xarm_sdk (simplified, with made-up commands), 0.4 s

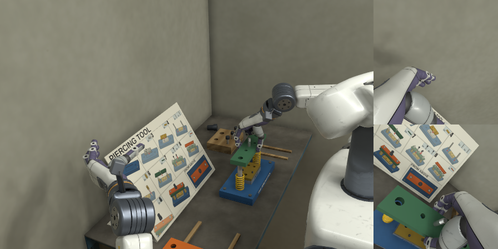R 431 -443 969, 0 0 -100, 100 0 0, 48, tips 15 17 124, 24 80 125, 6 80 126, -10 43 56, -22 42 51. L 587 45 1195, 28 -95 13, -96 -28 2, 96, tips 15 12 123, 21 -106 124, 4 -106 125, -13 -107 122, -28 -104 102. Base. Camera 43 628 1632, 46 -77 -45, -87 -48 -6
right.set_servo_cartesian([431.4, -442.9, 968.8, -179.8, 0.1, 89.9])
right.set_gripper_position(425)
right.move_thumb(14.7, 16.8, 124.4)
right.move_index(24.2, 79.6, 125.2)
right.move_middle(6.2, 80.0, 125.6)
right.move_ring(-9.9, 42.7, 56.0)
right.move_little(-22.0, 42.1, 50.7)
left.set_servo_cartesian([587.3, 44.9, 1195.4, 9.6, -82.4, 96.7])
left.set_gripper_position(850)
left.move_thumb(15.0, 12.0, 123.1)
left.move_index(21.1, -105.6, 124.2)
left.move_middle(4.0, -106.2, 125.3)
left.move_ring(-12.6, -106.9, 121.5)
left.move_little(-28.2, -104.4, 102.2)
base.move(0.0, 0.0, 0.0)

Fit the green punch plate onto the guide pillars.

right.set_servo_cartesian([431.0, -442.1, 962.7, -179.9, 0.1, 89.8])
right.set_gripper_position(296)
right.move_thumb(16.7, 49.7, 114.5)
right.move_index(22.7, 63.0, 122.2)
right.move_middle(6.2, 63.2, 120.9)
right.move_ring(-10.0, 42.9, 56.0)
right.move_little(-21.6, 42.1, 50.6)
left.set_servo_cartesian([586.2, 46.1, 1196.0, 9.2, -82.4, 97.1])
